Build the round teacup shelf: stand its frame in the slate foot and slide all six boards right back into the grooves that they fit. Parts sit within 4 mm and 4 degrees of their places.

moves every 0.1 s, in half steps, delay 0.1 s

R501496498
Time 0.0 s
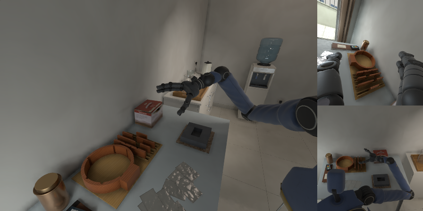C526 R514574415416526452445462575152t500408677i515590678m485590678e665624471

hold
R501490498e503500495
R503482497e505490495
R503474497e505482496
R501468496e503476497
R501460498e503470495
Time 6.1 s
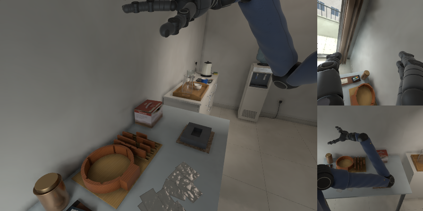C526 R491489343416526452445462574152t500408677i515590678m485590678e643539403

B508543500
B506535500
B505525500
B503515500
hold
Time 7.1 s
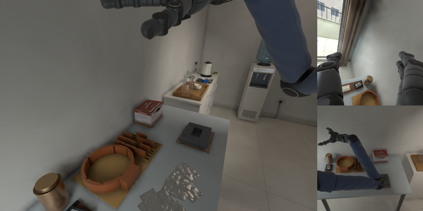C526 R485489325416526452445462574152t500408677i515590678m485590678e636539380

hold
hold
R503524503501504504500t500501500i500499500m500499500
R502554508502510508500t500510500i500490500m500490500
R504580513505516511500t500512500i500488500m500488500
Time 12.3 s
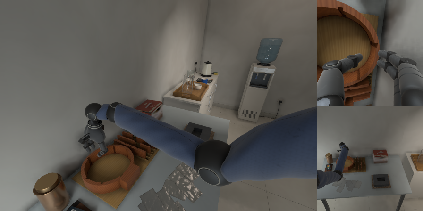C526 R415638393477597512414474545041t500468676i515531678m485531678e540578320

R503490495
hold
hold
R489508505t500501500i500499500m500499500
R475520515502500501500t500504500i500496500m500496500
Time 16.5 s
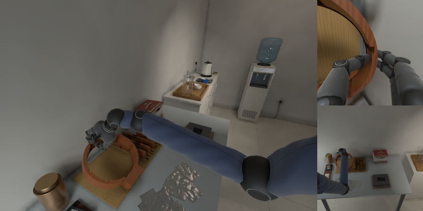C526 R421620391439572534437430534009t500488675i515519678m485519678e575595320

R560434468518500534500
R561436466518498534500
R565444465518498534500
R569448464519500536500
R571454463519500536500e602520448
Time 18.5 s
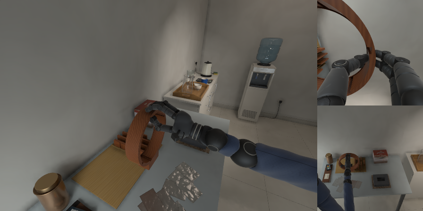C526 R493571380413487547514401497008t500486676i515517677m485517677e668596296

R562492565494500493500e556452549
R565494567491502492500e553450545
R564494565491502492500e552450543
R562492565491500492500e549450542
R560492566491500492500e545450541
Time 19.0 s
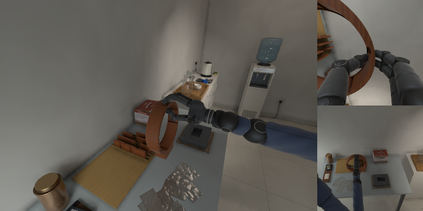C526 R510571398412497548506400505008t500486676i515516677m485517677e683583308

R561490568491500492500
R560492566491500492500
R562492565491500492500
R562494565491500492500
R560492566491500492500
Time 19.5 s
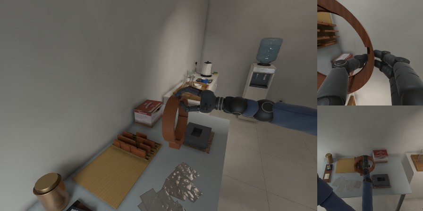C526 R526571417412507547498401513008t500486676i515516677m485517677e695569318

R561492568491502492500
R560490566491502492500e527444536
R560494566491500492500
R560492566491500492500t500518492i500493498m500490496
R560492566491500492500
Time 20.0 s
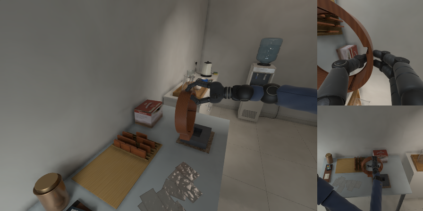C526 R543571436413517546491403520008t500485676i515515676m485517677e704554326

R560492566491500490500e498482521
R560492566491500490500e493488521
R558494565491502492500e490492522
R552498558491502492500e483500521
R543504548492500494500e486494525
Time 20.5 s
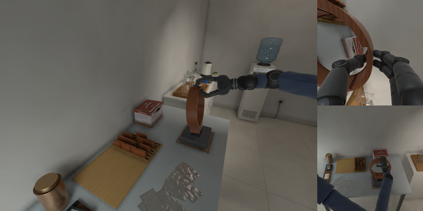C526 R558570452414527544484405527009t500485677i515515676m485517677e705548331

R527510528i500495498e492490521
R511518509499500496500e491498513
R502512499e492502509
R498502499
hold
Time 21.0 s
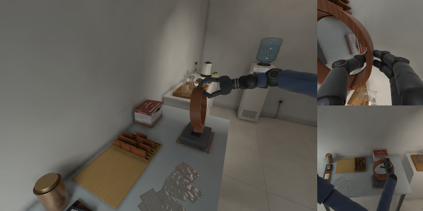C526 R564574460415531543481406530009t500485677i515515676m485517677e704547333

hold
hold
hold
R499496496498500501500
R496496495
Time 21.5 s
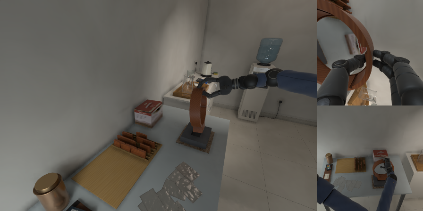C526 R564575460415531543481407530009t500485677i515515676m485517677e704547333

hold
R497496497
hold
hold
R497500497499500496500t500519491i500496499
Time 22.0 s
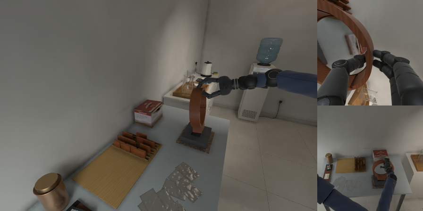C526 R564575459415531543482407531009t500485677i515515676m485517677e704548333

R496504495496500495500
R496506493
R496506493497502497500
R496506495498502494500
R496506495498502494500
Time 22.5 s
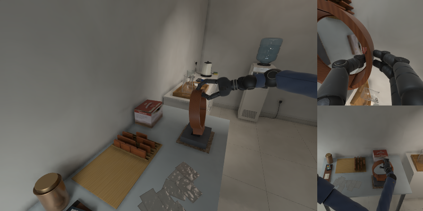C526 R563578459416534543479408532009t500485677i515516677m485517677e704547334

R496508499
R495508504500500500500
R493506506505500505500
R494502508512500507500t500520490
R494500508517500508500
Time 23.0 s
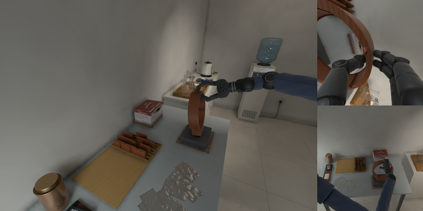C526 R562581460416533544479407530009t500485677i515516677m485517677e702549334

R496498507520500511500
R501500498524500512500
R507504488527500513500
R512506476530500516500i500492498
R516506468530500516500
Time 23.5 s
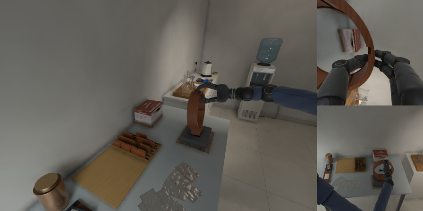C526 R563581460414513549490401509008t500487675i515519678m485517677e699559326

R517508464527500515500i500490497
R517508464523500514500
R515510465513500509500
R512508468
R507502479
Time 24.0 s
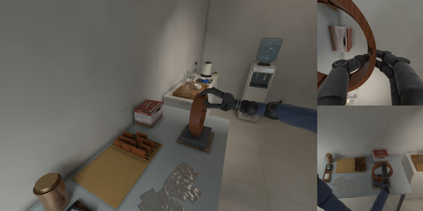C526 R567584451413495550501400491008t500487675i515519678m485517677e698570312

hold
hold
R498494499502500499500
Rt500517492i500489496m500490497
hold
R499496498
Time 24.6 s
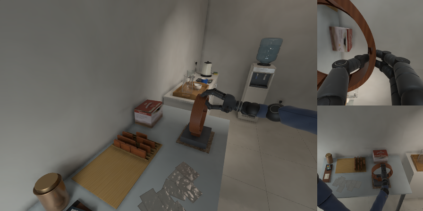C526 R568585450413494550501401490008t500487675i515519678m485517677e699570310

R500502500498500501500
R500508500498500499500
R500510500498500499500
R500508500496500499500
R500510500496500499500
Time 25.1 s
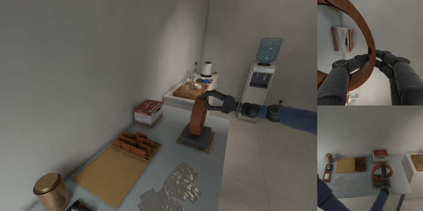C526 R568588450413496550501400492008t500487675i515519678m485517677e698571310

R500508500497500497500
R500504500
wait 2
R499500498t500513495i500491497m500493498
Rt500504498i500497499m500497499
Rt500499500i500501500m500501500
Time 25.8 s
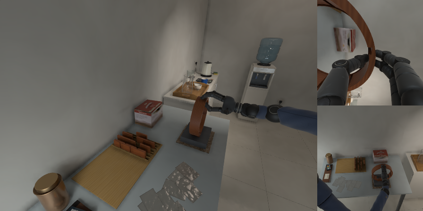C526 R569590451413497550499400494009t500487676i515519678m485518678e698570310

R498498499t500498500i500502500m500502500
Rt500497500i500503500m500503500
Rt500496500i500504500m500504500
Rt500492500m500504500
Ri500501500m500502500
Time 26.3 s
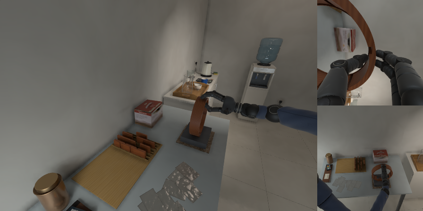C526 R569590451413498550499400494016t500484676i515522678m485521678e698570311

Rt500495501i500499500
Rt500497501
R503498495
R523498485e514490492
R548496472e530484475
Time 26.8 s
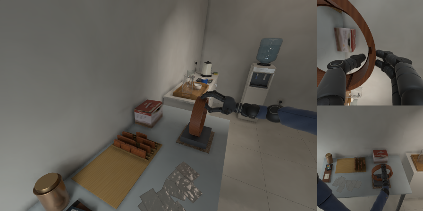C526 R569590450413498550499400494025t500476677i515523678m485523678e698570310

R568494460498500501500e540482457
R569490449494500502500e543482448
R548478434484502501500e548476443
R517462422472502498500e545474446
R476450432466502497500e530476475
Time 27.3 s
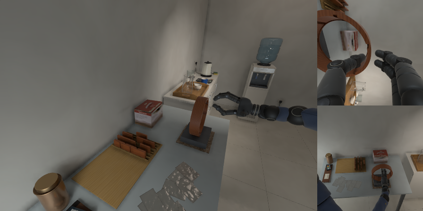C526 R584588439414501551499400501025t500476677i515523678m485523678e710565297

R443446452464502498500
R415448470465502500500
R399454483465502500500
R393462491469504501500
R390470494471506502500
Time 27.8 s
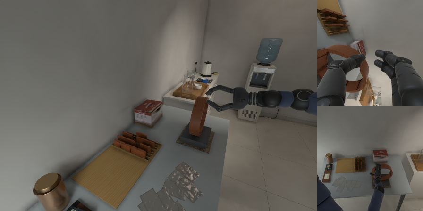C526 R566574427416521550499407536025t500476677i515523678m485523678e713561299

R388478493471510502500e444516581
R386486495473512501500
R386494495475512501500
R386502495475514501500
R386510495474516503500e409530566
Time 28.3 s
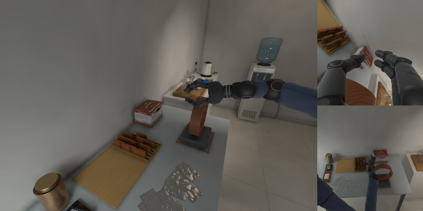C526 R536572426420532551506419558025t500476677i515523678m485523678e696567319

R388518495474516503500
R391524492475518501500
R393528489477520500500
R396534486478520502500e392540531
R398540486476520503500e392538521
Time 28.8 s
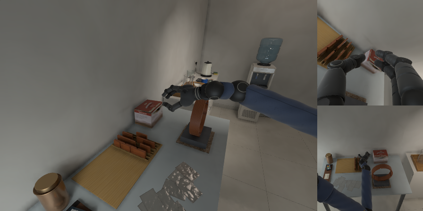C526 R506579425428542556519435574025t500476677i515523678m485523678e669577332

R402548486476522503500e388540509
R406554483478522502500e389542498
R411560480480522504500e395540489
R417564478480522504500e399536483
R423570478480524504500e406530483
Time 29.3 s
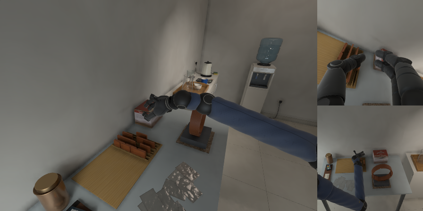C526 R480594422438552559537452580025t500476677i515523678m485523678e640588334

R427574479481524506500e412524484
R431580478483522507500e420520481
R438584478485522506500e426518480
R448588478486524508500e433516478
R454592478488522510500e439516476
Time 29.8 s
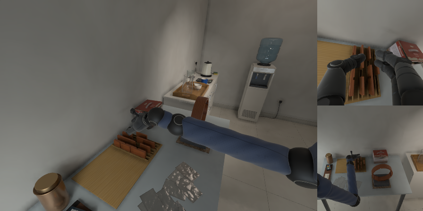C526 R461617417448560562556469577025t500476677i515523678m485523678e617595329

R465590479492518509500e449514475
R479580485495514505500e460512476
R491564490e476508480
R501546496501502502500e488506487
R504522499e495502495
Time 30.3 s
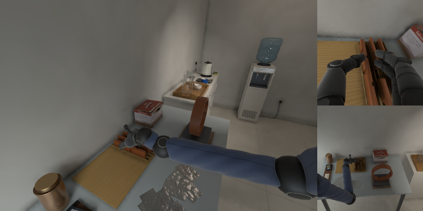C526 R453639414453561564567477571025t500476677i515523678m485523678e605598323

R504506499
hold
hold
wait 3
R506494498
hold
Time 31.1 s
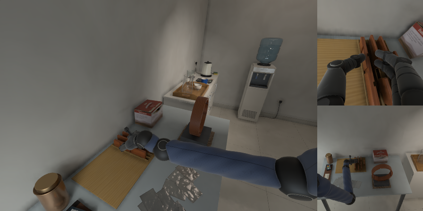C526 R454641414453561564567477571025t500476677i515523678m485523678e605598322

hold
hold
R499510498
R499526498
R501532498
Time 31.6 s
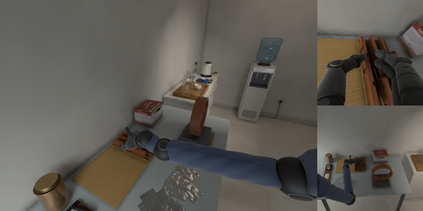C526 R454642414453561564567477571025t500476677i515523678m485523678e606599322

R501528498
R503526497e491500498
R501522498e492500500
R501512498e494500500
hold
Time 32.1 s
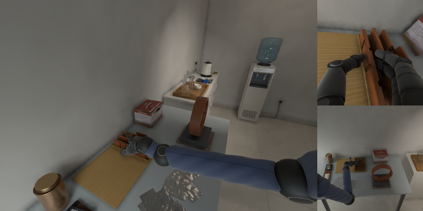C526 R454650414453560564567477571025t500476677i515523678m485523678e604599321

hold
Rt500505500i500495500m500496500
Ri500494500
Rt500505500m500496500
Rt500506500i500494500m500496500
Rt500501500i500499500m500496501
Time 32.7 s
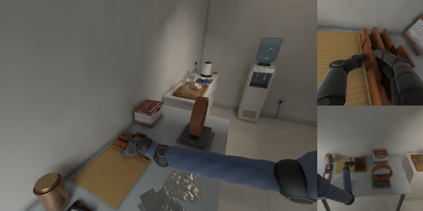C526 R454651414453561564567477571017t500480677i515518679m485520678e604599320

Rm500496500
Rt500503499i500497499m500499500
Rt500509497i500493498m500497498
Rt500515495i500489496m500493497
Rt500517493i500487495m500490495
Rm500490496
Ri500487495
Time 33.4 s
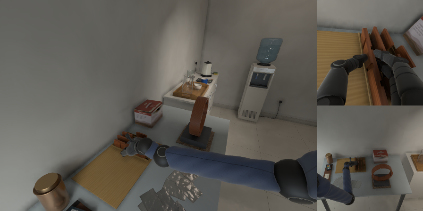C526 R454651414453561564567477571012t500482677i515517679m485517678e604599320

R503492497m500490496
R500470492
R496444487
R491424482e495494512
R490418478499500498500i500489496m500488496e492492515
R486418479498496492500e482490518
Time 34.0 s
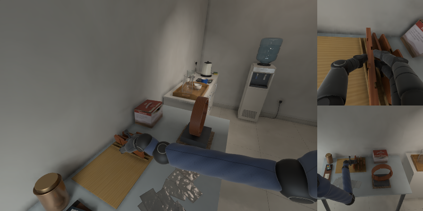C526 R453642412453561564567477571010t500484676i515515678m485517678e605599321

R480428483496492485500e470490517
R478444490493486477500e454490513
R477460494492482471500e441492506
R480468495491482469500
R479470493491482467500
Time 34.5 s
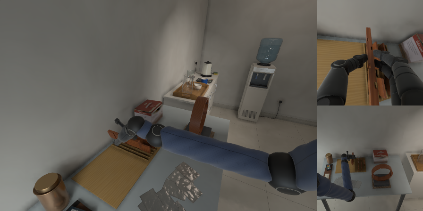C526 R448626408458570557555470578010t500484676i515515678m485517678e598596326

R479468492491482467500
R479466493489482470500
R477468494489482470500
R477470492491482469500
R477470492491480467500
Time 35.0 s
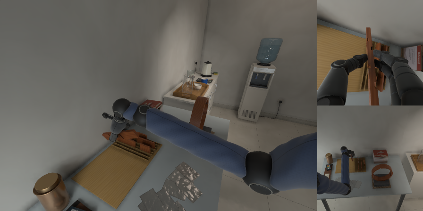C526 R443620406472585545532464588010t500484676i515515678m485517678e577593324

R479470493491482467500
R479472492491482469500
R480476489493482469500
R481482485493482469500
R481486485493482469500
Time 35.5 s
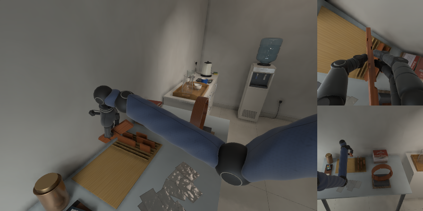C526 R437614405491593535505465594010t500484676i515515678m485517678e556584325

R482492482495480468500
R484496480498480470500
R485502477498480470500
R487506475498480470500
R488514472500480471500
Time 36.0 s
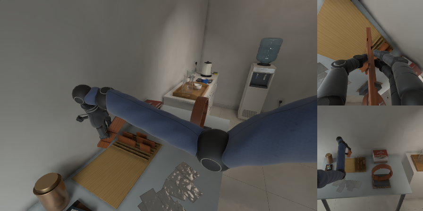C526 R433614400513594532478472593010t500484676i515515678m485517678e541574328

R489520470500480471500
R491526467500480471500
R492530465502480470500
R491532463502478472500
R491532463501478473500
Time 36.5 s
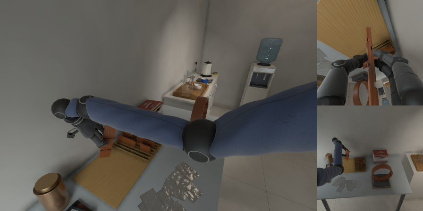C526 R430620393531588536456480588010t500484676i515515678m485517678e531566328

R494530466501482475500
R496524470502484479500t500514495m500488495
R498518478501486483500e459466489
R499510484501490489500e464468492
R501502489500496494500e476476495
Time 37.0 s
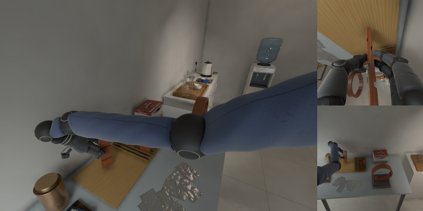C526 R428630385545577545437492577010t500484677i515515678m485516678e522559325

Re483484499
hold
hold
hold
hold
hold
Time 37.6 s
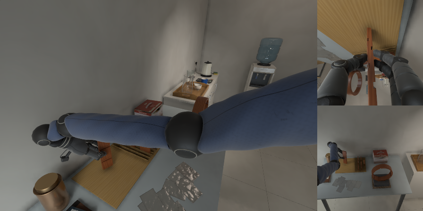C526 R428631384547576546435494576010t500483677i515515678m485516678e520558324

R503496495
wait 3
R500498494502500499500
R498500494504502499500
R496502495506504498500
R498502494506504500500
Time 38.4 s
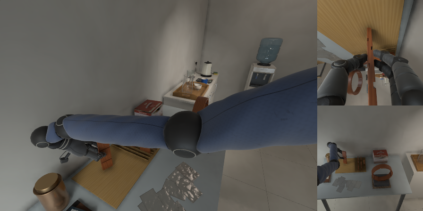C526 R427632384548575547436493577010t500483677i515515678m485516678e519557324

R500504494504502501500
R503504497
hold
hold
hold
hold
